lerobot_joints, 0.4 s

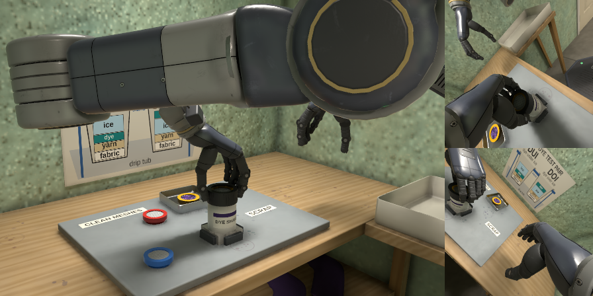R joints 72 59 -73 119 55 -83 19, 447 -242 177, 0 0 -100, 97 25 0, 80, tips 15 -1 124, 21 94 125, 4 94 125, -13 95 122, -27 95 107. L joints 24 81 -94 70 117 -67 -68, 486 9 109, 0 0 -100, 29 96 0, 52, tips 15 -14 124, 21 -81 125, 3 -80 126, -12 -73 122, -28 -76 109. Torso joints 616. Base. Camera -96 501 398, 74 -62 -26, -64 -77 2
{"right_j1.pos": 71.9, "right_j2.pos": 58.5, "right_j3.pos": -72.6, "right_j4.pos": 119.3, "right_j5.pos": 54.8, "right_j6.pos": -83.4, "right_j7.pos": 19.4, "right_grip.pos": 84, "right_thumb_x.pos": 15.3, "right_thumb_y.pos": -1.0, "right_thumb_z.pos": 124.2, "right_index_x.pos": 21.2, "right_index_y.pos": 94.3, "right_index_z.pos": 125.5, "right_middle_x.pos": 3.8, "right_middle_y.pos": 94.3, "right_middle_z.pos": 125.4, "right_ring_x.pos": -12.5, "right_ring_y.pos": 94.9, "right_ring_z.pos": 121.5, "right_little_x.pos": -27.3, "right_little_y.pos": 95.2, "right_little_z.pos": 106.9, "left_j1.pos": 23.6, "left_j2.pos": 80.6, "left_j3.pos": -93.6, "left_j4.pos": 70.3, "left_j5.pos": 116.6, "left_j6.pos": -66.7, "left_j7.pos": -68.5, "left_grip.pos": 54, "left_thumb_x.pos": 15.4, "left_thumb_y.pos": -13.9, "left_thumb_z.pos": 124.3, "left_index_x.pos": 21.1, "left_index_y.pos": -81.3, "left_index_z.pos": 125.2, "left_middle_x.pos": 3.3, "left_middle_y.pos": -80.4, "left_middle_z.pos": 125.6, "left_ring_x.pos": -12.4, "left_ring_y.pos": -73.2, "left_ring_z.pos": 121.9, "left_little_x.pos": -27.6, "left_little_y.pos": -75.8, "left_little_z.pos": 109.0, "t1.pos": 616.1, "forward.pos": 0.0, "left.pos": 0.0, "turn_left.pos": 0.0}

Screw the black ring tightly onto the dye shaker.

{"right_j1.pos": 72.0, "right_j2.pos": 58.5, "right_j3.pos": -72.7, "right_j4.pos": 119.4, "right_j5.pos": 54.7, "right_j6.pos": -83.4, "right_j7.pos": 19.4, "right_grip.pos": 84, "right_thumb_x.pos": 15.3, "right_thumb_y.pos": -0.9, "right_thumb_z.pos": 124.2, "right_index_x.pos": 21.1, "right_index_y.pos": 94.6, "right_index_z.pos": 125.2, "right_middle_x.pos": 3.9, "right_middle_y.pos": 94.5, "right_middle_z.pos": 125.4, "right_ring_x.pos": -12.4, "right_ring_y.pos": 94.7, "right_ring_z.pos": 121.7, "right_little_x.pos": -27.1, "right_little_y.pos": 95.0, "right_little_z.pos": 106.8, "left_j1.pos": 4.1, "left_j2.pos": 81.5, "left_j3.pos": -91.4, "left_j4.pos": 43.5, "left_j5.pos": 118.7, "left_j6.pos": -98.2, "left_j7.pos": -113.5, "left_grip.pos": 39, "left_thumb_x.pos": 15.8, "left_thumb_y.pos": -32.3, "left_thumb_z.pos": 121.3, "left_index_x.pos": 20.5, "left_index_y.pos": -70.3, "left_index_z.pos": 124.3, "left_middle_x.pos": 4.4, "left_middle_y.pos": -72.4, "left_middle_z.pos": 124.4, "left_ring_x.pos": -12.4, "left_ring_y.pos": -73.1, "left_ring_z.pos": 122.0, "left_little_x.pos": -27.5, "left_little_y.pos": -75.6, "left_little_z.pos": 109.0, "t1.pos": 616.7, "forward.pos": 0.1, "left.pos": 0.0, "turn_left.pos": 0.0}
